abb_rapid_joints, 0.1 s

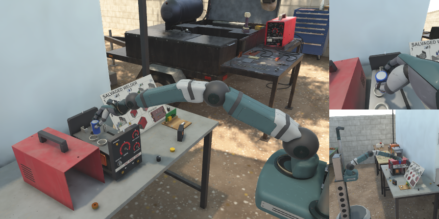R joints -13 58 51 13 59, 877 232 222, 37 62 -70, 87 -49 2, 27, tips 15 25 124, 21 67 125, 4 68 125. Torso joints 568. Base. Camera 17 878 816, 52 -72 -46, -82 -57 -2
MoveAbsJ [-13.3,58.2,51.4,13.2,58.6], vmax, fine, tool0;
g_MoveTo 27.4;
Set_thumb [15.0,24.9,124.4];
Set_index [20.6,66.9,125.1];
Set_middle [3.6,67.8,125.4];
Set_torso [567.8];
Set_base [0.0,0.0,0.0];

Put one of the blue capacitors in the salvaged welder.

MoveAbsJ [-14.0,60.8,49.5,10.4,59.7], vmax, fine, tool0;
g_MoveTo 12.5;
Set_thumb [16.6,54.0,114.4];
Set_index [20.0,49.6,119.7];
Set_middle [4.3,55.8,120.6];
